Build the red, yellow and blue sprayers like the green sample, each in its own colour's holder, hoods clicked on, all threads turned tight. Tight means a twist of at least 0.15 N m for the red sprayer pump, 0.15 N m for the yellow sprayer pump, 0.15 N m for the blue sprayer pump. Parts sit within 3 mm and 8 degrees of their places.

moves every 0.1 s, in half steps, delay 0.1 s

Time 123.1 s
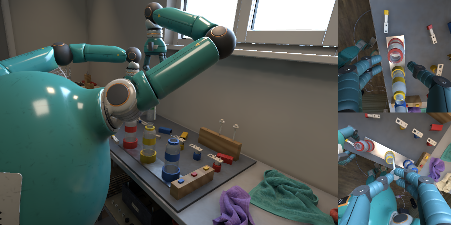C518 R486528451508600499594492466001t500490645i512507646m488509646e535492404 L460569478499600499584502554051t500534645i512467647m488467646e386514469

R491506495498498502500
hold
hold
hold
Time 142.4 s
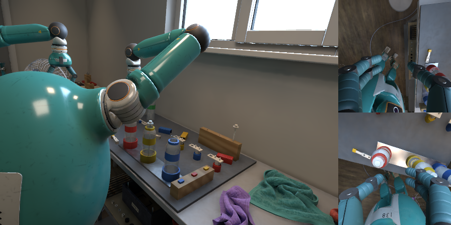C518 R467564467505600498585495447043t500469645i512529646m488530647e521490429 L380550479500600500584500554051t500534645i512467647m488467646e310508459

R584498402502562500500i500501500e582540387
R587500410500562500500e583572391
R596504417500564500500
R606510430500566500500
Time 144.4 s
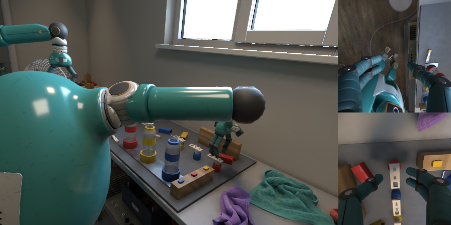C518 R562600440498600499424498434044t500468645i512530646m488530647e549528369 L380550479500600500584500554051t500534645i512467647m488467646e310508459

R500500502
Rt500502500i500498500m500498500
R500506502t500505499i500497499m500496499
R498516502t500501500i500499500m500499500
R498534500t500506499i500495499m500495499e500480514
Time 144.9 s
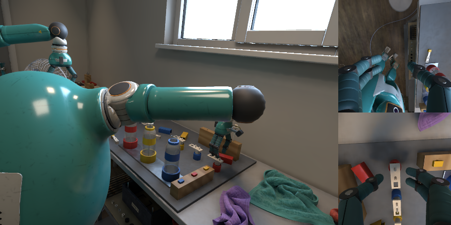C518 R562601441499600499425499434041t500470645i512529646m488529646e549528369 L380550479500600500584500554051t500534645i512467647m488467646e310508459

R498550502t500500501i500500501m500500501e501472524
R498558500t500505499i500496499m500496499e502478530
R498554500t500498501i500501501m500501501e502482528
R500542500
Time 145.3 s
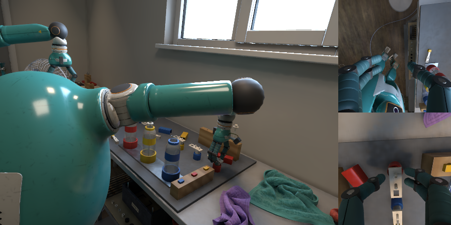C518 R561609441499600499425499434037t500473645i512527646m488527646e549523374 L380550479500600500584500554051t500534645i512467647m488467646e310508459

R500522502t500499501i500499501m500499501
Ri500495500m500495500
R500502500
R500500500i500495500m500494500
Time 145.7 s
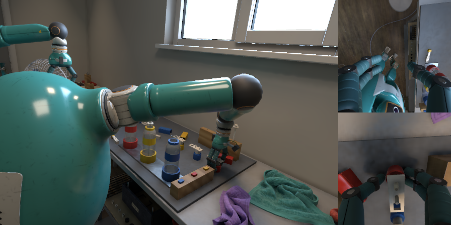C518 R561617441499600499425499434035t500473646i512526647m488525647e549522377 L380550479500600500584500554051t500534645i512467647m488467646e310508459

Ri500495500m500495500
Ri500495500m500495500
Rt500504499i500498499m500497499
Rt500515496i500491497m500490497
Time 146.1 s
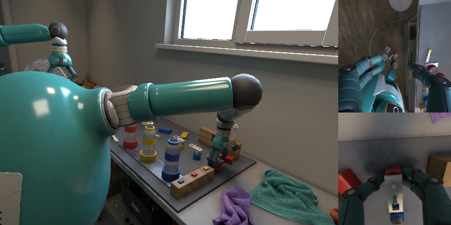C518 R561617441499600499425499434031t500472646i512521647m488521647e549522377 L380550479500600500584500554051t500534645i512467647m488467646e310508459

Rt500525491i500484494m500483494
Rt500528488i500480492m500480492
Rt500526489
Rt500526489i500478492m500479492
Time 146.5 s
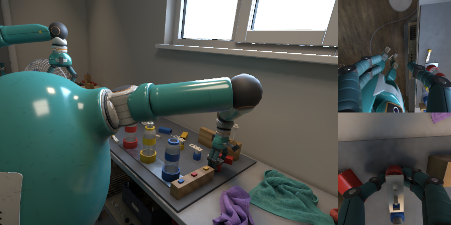C518 R561617441499600499425499434027t500476645i512521647m488519647e549522377 L380550479500600500584500554051t500534645i512467647m488467646e310508459

hold
hold
R500488500t500523491i500480493m500481493 L515508504496498497500t500507500i500493500m500493500
R498472500t500520493i500483494m500484494 L531520508489496489500t500515500i500485500m500485500
R487450496500488502500t500517494i500485495m500486495 L556538513480492482500
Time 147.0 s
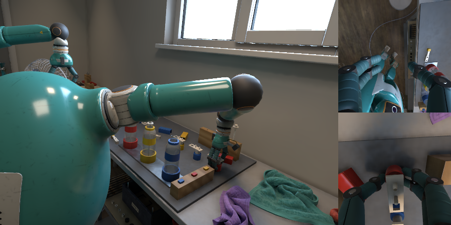C518 R561616441499600499425499434027t500476645i512521647m488519647e549522377 L382550479501600499584500554053t500535645i512466647m488465646e310508460

R473432491500470502500t500515495i500487496m500488496 L577552520473490475500m500491500
R450426486500446502500t500514496i500488497m500489497 L592560522468488472500
R429426483500422502500t500513497i500489497m500490497e490510453 L596564522468486470500
R419426480501408504500t500512497m500491497e491514459 L596566522468486468500
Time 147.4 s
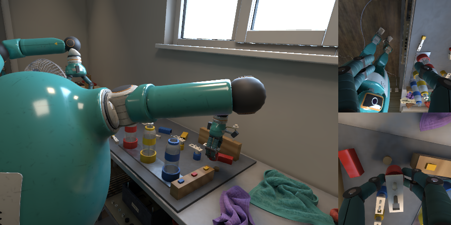C518 R553600438498600499448498415028t500475645i512521647m488519647e547522369 L401563483521595477579498562080t500549645i512452647m488452647e318517468

R415428481501404506500e492510473 L596564524466488468500
R413432483499404506500t500511496i500490497e496506488 L598566524466486468500
R414432487499404506500m500492497e502504504 L598564524468486468500
R414432491497402506500e509502519 L596566522468486468500
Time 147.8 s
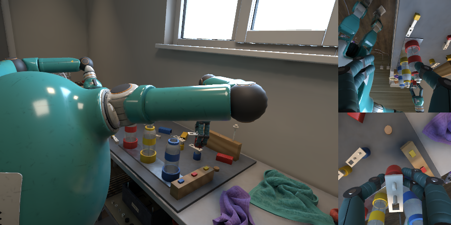C518 R534585435496600498518499402028t500475646i512521647m488519647e546525362 L422577487545579457571497570080t500549645i512452647m488452647e329534476

R417432497497402504500 L593564520468486470500
R420440502497402504500t500511497 L584562511473488475500
R420448506495402505500 L569546501481492480500
R421460512494402503500 L546532494491496489500
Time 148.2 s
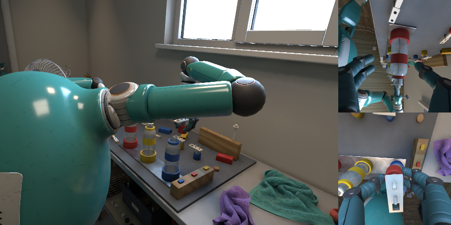C518 R516570434497600493580498440028t500475645i512521647m488519647e548523369 L442590490563557447564500577080t500549645i512452647m488452647e342553479

R424470518494402503500 L523518493498498496500
R426476524494402503500 L509506495
R429480529494404501500 L502502498
R432482535494404499500e479454600
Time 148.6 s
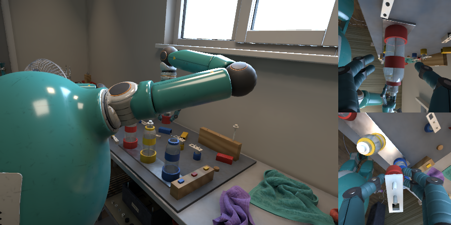C518 R500564438504599489599498512028t500475645i512521647m488519647e548515388 L447593489565553446563500577080t500549645i512452647m488452647e347559478

R432484539496404499500e470454597
R435490545496404499500e462458594
R438496550496404499500e457466590
R441498556498404498500
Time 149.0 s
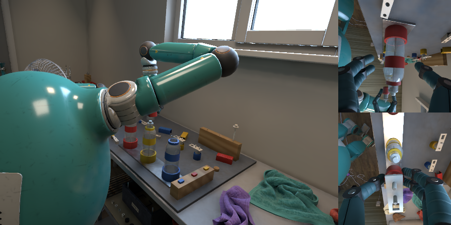C518 R485561447513599491565498576028t500475645i512521647m488519647e542505410 L447593489565553446563500577080t500549645i512452647m488452647e347558478

R443500558498402498500
R444502564499402496500
R446504567501404496500e454494564
R446504569501402496500e457498556
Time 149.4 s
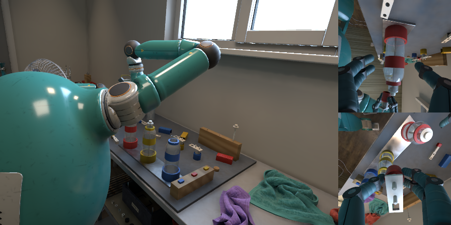C518 R473561461519598503497498600028t500475645i512521647m488519647e531502428 L447593489565553446563500577080t500549645i512452647m488452647e347559479

R448504569501404496500e464506549
R456512564501414496500e473514542
R465518555502426498500e482518533
R476518535502452500500
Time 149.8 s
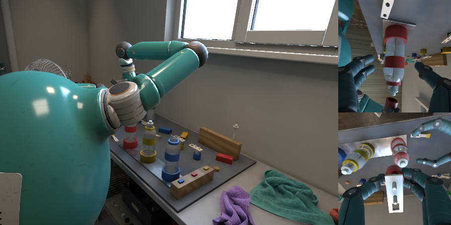C518 R462563476516598516435498576028t500475645i512521647m488519647e523503439 L447593489565553446563500577080t500549645i512452647m488452647e347558478

R490514515502478500500
R497506504
hold
hold
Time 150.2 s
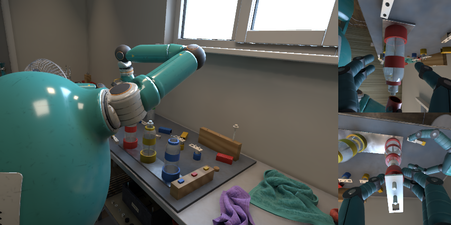C518 R460566480513597519423498564028t500475645i512521647m488519647e522505442 L447593489565553446563500577080t500549645i512452647m488452647e347558479

hold
Rt500514496i500488496m500490497
R499504496498500502500t500523491i500481493m500483494
R497508494t500531486i500474489m500476490
R498508496498500502500
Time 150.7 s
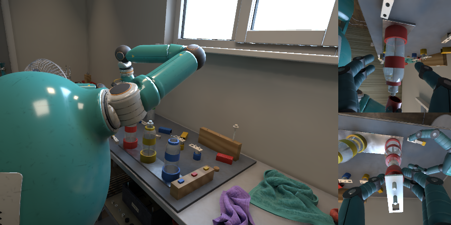C518 R460566479512598518423498564027t500475645i512521647m488519646e522506442 L447593489565553446563500577080t500549645i512452647m488452647e347559479

R498508496498500502500t500531486
R497510494499500504500i500474489
R495510495499500504500
R498508496498500502500
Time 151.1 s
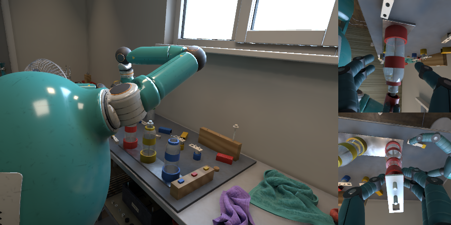C518 R459568478510598517423497564026t500476645i512521647m488518646e523507442 L447593489565553446563500577080t500549645i512452647m488452647e347559479

R498510498
R500510500
R502506504
R505502505498500502500
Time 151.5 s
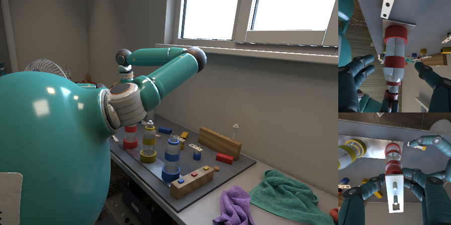C518 R459570478509598516423497564026t500476645i512521647m488518646e523508443 L447593489565553446563500577080t500549645i512452647m488452647e347559479

R505502505491500507500
R505504505484500514500
R505506505480500519500
R505508505482500516500
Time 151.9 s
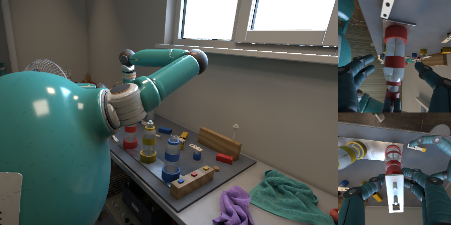C518 R459571479504599510424496564026t500476645i512521647m488518646e525510442 L447593489565553446563500577080t500549645i512452647m488452647e347559479

R502510502487500510500
R500512500
R498512500498498502500
R500510500498500502500
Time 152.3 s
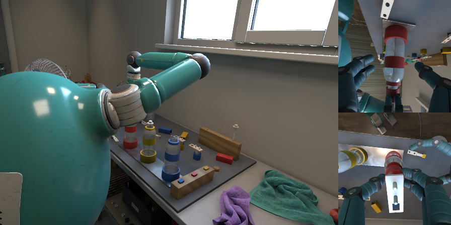C518 R460573479496600500424497565026t500476645i512521647m488518646e527513442 L447593489565553446563500577080t500549645i512452647m488452647e347559479

R500506500
R500506500498500500500
R500500500500500500500
hold
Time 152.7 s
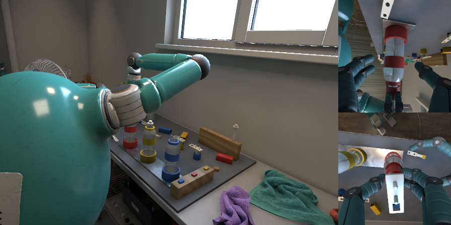C518 R460574479494600499424496565026t500476645i512521647m488518646e527514442 L447593489565553446563500577080t500549645i512452647m488452647e347559479

hold
hold
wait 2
R502504498500546500500 L502502500
R502508498500594500500 L506504497
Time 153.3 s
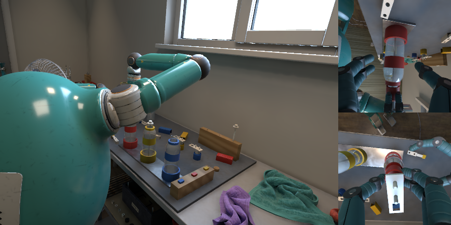C518 R460574479495600500424496565026t500476645i512521647m488518646e527514442 L447593489565553446563500577080t500549645i512452647m488452647e347559479

R502508498500610500500e497486494 L509508493
R500506500500612500500e495480495 L513512492
R500506500500612500500i500473488 L517514490
R500506500500614500500 L519516488
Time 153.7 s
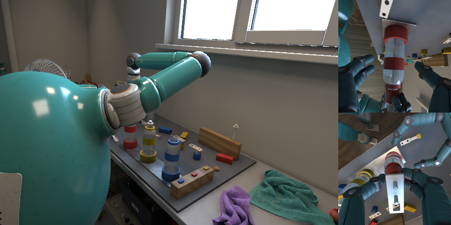C518 R460574479496600503489496599026t500476645i512521647m488518646e527511440 L449595488565553446563500577080t500549645i512452647m488452647e348560479

R502506500502612500500e492484499 L520516485
R500508500502612500500 L520516485
R500508500502614500500 L520516485
R500508500500614500500e484482504 L520518485t500494500i500504500m500504500
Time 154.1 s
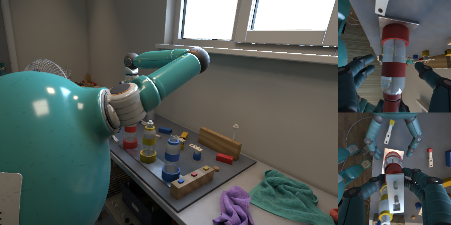C518 R460574478500600505567496574026t500476645i512521646m488518646e525507440 L453598485565553446563500577080t500549645i512452647m488452647e351561478

R500506500500612500500e484478502 L520516485i500505500m500505500
R500506500502612500500 L518514486m500505500
R500508502502612500500 L513510490t500496500i500505500m500505500
R502506502500614498500e487488506 L507504495t500498500i500502500m500502500
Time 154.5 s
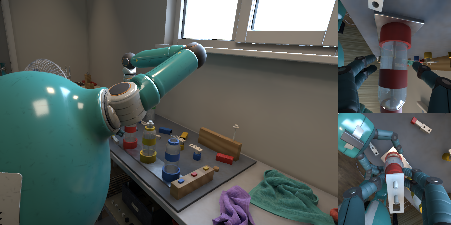C518 R459574478504600504600497499026t500476645i512521646m488518646e522504441 L458602481565553446563500577071t500544645i512456647m488456647e353564478

R502506502500612498500 Lt500494500i500504500m500504500
R500508502500612500500e482482502 Lt500499500i500501500m500501500
R500508502500614500500 Lt500495500i500505500m500505500
R502508500500614498500 Lt500502500i500501500m500501500
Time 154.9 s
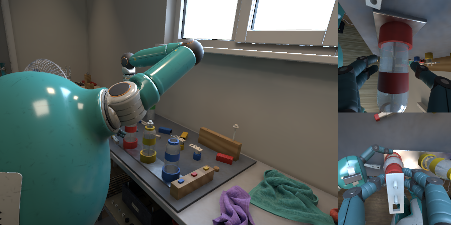C518 R459575478505600501573497432026t500476645i512521646m488518646e519500442 L458602480565553446563500577064t500540645i512459647m488459647e354564478

R502508502500614498500
R502506502500614500500e491484495 Li500499500m500499500
R502508500500612500500 Lt500501500m500499500
R504508499500612500500
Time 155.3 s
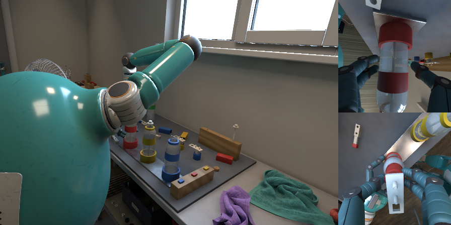C518 R459575479503600496486497401026t500476645i512521646m488518646e517497441 L458602480565553446563500577063t500541645i512461647m488461647e354564478

R504506501500612500500
R504508501500614500500e495484491
R502508500500612500500e491478489
R504506499498614500500e491478489
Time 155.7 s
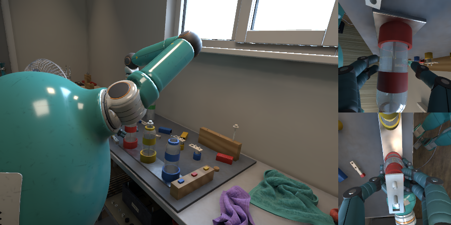C518 R459575479499600496417497445026t500476645i512521646m488518646e516494439 L458602480565553446563500577064t500541645i512461647m488461647e354564478

R504508499498614500500
R504506498500604500500
R502500498500566500500
R500496498500518500500
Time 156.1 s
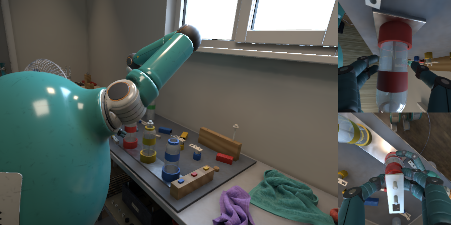C518 R460575479496600498403496523026t500476645i512521646m488518646e515489436 L458602481565553446563500577064t500541645i512461647m488461647e354564478

R500496500500456500500
R498496500498406500500
R498500500498386500500e502518518
R498500500498382500500 L500502500
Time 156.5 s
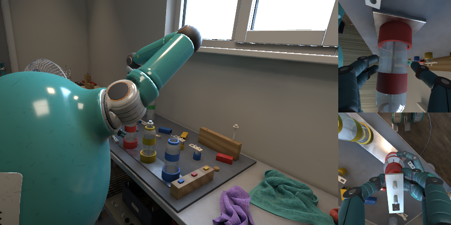C518 R460574479496600496400496498026t500476645i512521646m488518646e516491436 L458602481565553446563500577064t500541645i512461647m488460647e354564478

R498500500500384500500
R500500498500382500500
R500500498498382500500
R500500498498384498500e503514510
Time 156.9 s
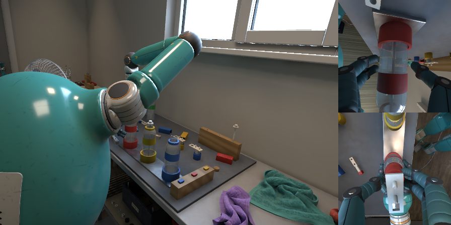C518 R459574479501600495439497421026t500476645i512521646m488518646e517495440 L458602481565553446563500577064t500541645i512461647m488460647e354564478

R500502498500384498500
R500500498498382500500e505512505
R502502498498382500500
R502500498498384500500
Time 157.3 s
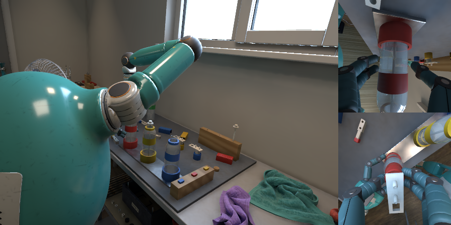C518 R459574478505600497523496403026t500476645i512521646m488518646e518499441 L458602480565553446563500577064t500541645i512461647m488460647e354564478

R502500500498384500500e512512498
R502500500500384500500
R502500500500384500500
R502502500498382498500e512518500
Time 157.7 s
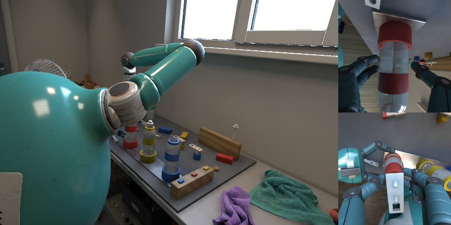C518 R460574478505600502590497456026t500476645i512521646m488518646e521502441 L458602481565553446563500577064t500541645i512461647m488460647e354564478

R502500500498382498500
R502498502500382500500
R502500502500384500500e517516494
R502500502500382500500
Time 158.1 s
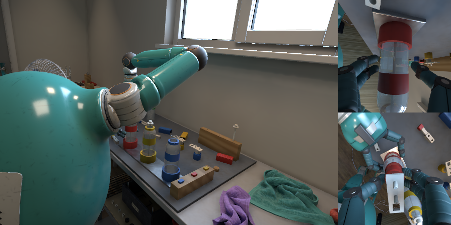C518 R460574478502600505591496542026t500476645i512521646m488518646e524507441 L458602481565553446563500577064t500541645i512461647m488460647e354564478

R500500502500382500500e510512497
R500500502500382500500
R500500502500382500500
R500500502500382498500
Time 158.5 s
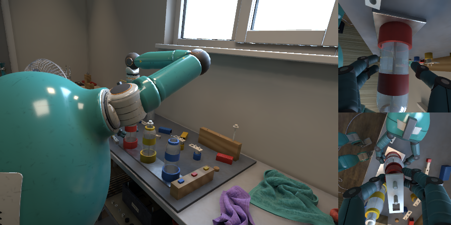C518 R460574479497600505525496597026t500476645i512521646m488518646e527510440 L458602481565553446563500577064t500541645i512461647m488460647e354564478

R498500502500382500500e501514506
R498500500498392500500 Lt500496500i500504500m500504500
R498504500498432500500 Lt500495500i500505500m500505500
R500508500500476500500 Lt500495500i500505500m500505500
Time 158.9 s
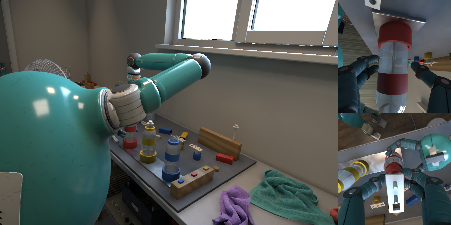C518 R460574479495600501442496582026t500476645i512521646m488518646e527514441 L458602481565553446563500577063t500541645i512461647m488461647e354564478

R500506500t500530487i500472487 Lt500495500i500505500m500499500
Lt500495500i500505500m500499500
Lt500500501i500501500m500501500
Lt500497499i500503499m500504499
R500504498500508500500t500532485i500470486m500475490 Lt500493499i500507499m500507499
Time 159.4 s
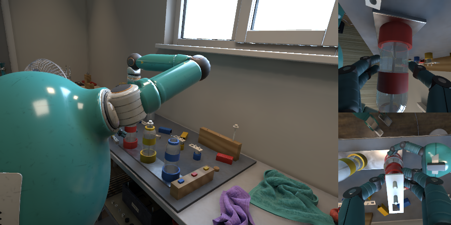C518 R460575479495600501434496575026t500476645i512521646m488518646e527515442 L458602480565553446563500577055t500535646i512465647m488462647e354564478

R502504498500550500500t500534483i500469484m500474488 Lt500490498i500509499m500509499
R502504498500594500500t500535483i500468484m500473488e499482492 Lm500508499
R502504498500614500500 Lt500490498i500509498m500509499
R499504496500620500500 Lm500508499
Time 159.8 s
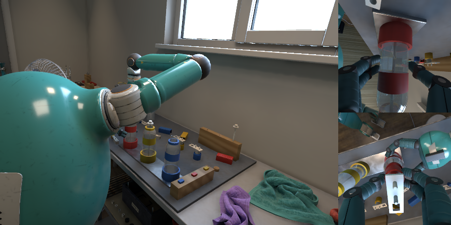C518 R460575479495600502454496589026t500476645i512521646m488518646e527513441 L458602480565553446563500577052t500534645i512466647m488464646e354564478

R500504498500620500500
R500504498502620500500e492482499 Lt500490498i500508499
R500504498502620500500
R500502498502618500500e488478500
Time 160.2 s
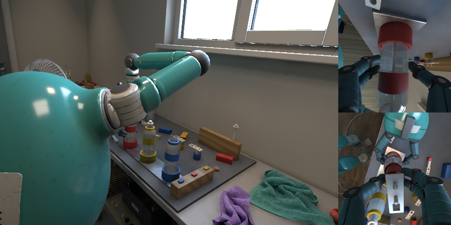C518 R460575479499600505549496587026t500476645i512521646m488518646e526509441 L459602480565553446563500577051t500534645i512467646m488465646e354564478

R500502498502618500500
R500504500502618500500
R500504500500616500500e484482504
R500504500500618500500
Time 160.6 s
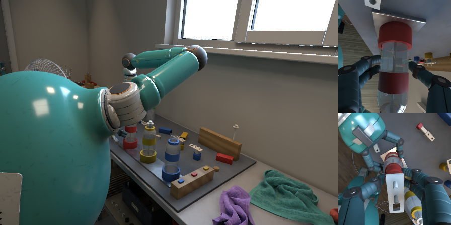C518 R460575478503600505599496517026t500476645i512521646m488518646e523506441 L459602480565553446563500577051t500534645i512467647m488465646e354564477

R500504500502618500500
R500504500502618498500e484480502
R500504500500616498500
R500504500500616498500
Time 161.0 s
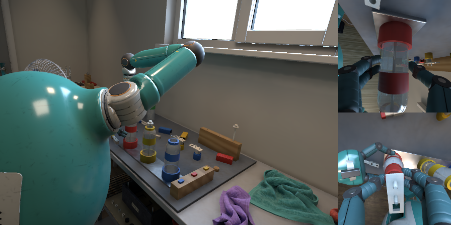C518 R459575478505600501575497434026t500476645i512521646m488518646e520502442 L459602480565553446563500577051t500534645i512467647m488465646e354564478

R502504500500616500500e492486497
R502504500500616500500
R502504500500618500500
R502504500500618500500e491482493
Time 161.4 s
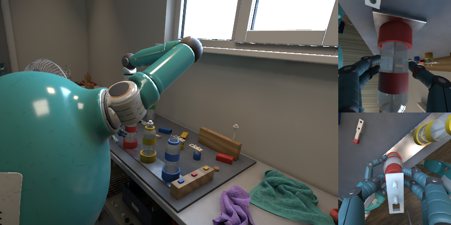C518 R459575479504600497497497400026t500476645i512521646m488518646e518499441 L459602480565553446563500577051t500534645i512467647m488465646e354564478

R502504500498618500500
R502504500498616500500
R504504499500618500500
R502504500500618500500e494476485
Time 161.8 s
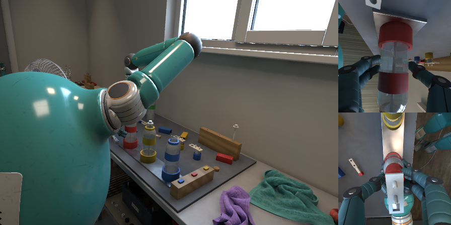C518 R459575479499600495421497439026t500476645i512521646m488518646e517495439 L459602480565553446564500577051t500534645i512467647m488465647e354564478

R502504500500616500500
R502502498500610500500
R502502498498568500500
R500502500498524500500
